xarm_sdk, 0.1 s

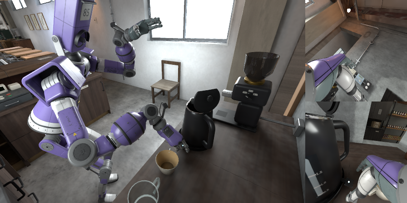R 562 -351 56, 37 17 -91, 43 -90 0, 52, tips 15 1 125, 15 92 126, 6 44 74, -10 40 66. L 487 -71 543, 33 -94 -2, -86 -29 -42, 96, tips 15 12 123, 21 -106 124, 4 -106 125, -13 -107 122. Camera 395 -815 592, 10 85 -51, 99 -15 -7
right.set_servo_cartesian([562.4, -351.2, 56.0, -180.0, -24.0, 25.3])
right.set_gripper_position(458)
right.move_thumb(15.4, 0.9, 124.8)
right.move_index(15.4, 91.6, 125.5)
right.move_middle(6.0, 43.6, 74.2)
right.move_ring(-10.1, 39.7, 66.4)
left.set_servo_cartesian([487.0, -71.0, 542.9, -93.0, -64.9, -158.2])
left.set_gripper_position(850)
left.move_thumb(15.0, 12.0, 123.1)
left.move_index(21.1, -105.6, 124.2)
left.move_middle(4.0, -106.2, 125.3)
left.move_ring(-12.6, -106.9, 121.5)

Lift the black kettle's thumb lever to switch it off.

right.set_servo_cartesian([569.4, -346.8, 41.0, -180.0, -24.2, 25.3])
right.set_gripper_position(337)
right.move_thumb(15.4, 10.9, 124.8)
right.move_index(15.4, 80.7, 125.5)
right.move_middle(6.0, 43.6, 74.1)
right.move_ring(-10.1, 39.7, 66.3)
left.set_servo_cartesian([486.9, -71.1, 542.9, -93.1, -64.9, -158.2])
